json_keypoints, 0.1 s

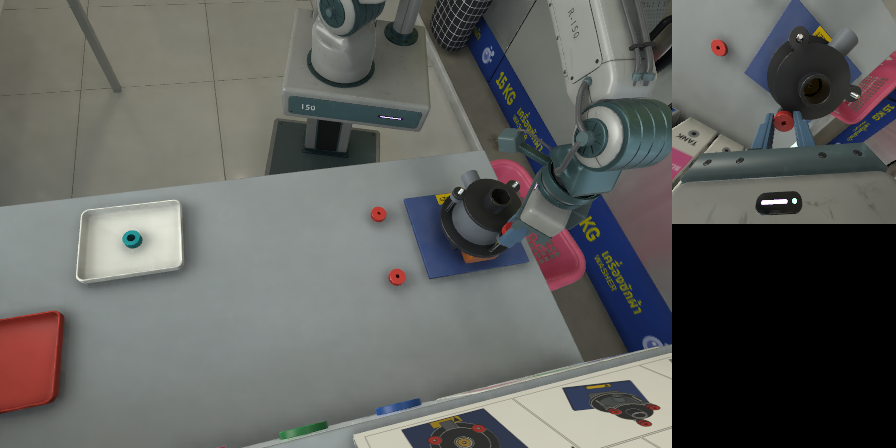R 556 277 954, 0 0 -100, -87 50 0, 27. Camera 844 -38 1463, -46 7 -88, -6 99 11
{"arm": {"points": [555.2, 276.3, 1074.2, 575.8, 265.1, 954.2, 535.2, 288.3, 954.2]}}

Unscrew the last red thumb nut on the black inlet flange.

{"arm": {"points": [555.5, 276.4, 1074.0, 565.6, 276.7, 954.0, 545.6, 277.1, 954.0]}}
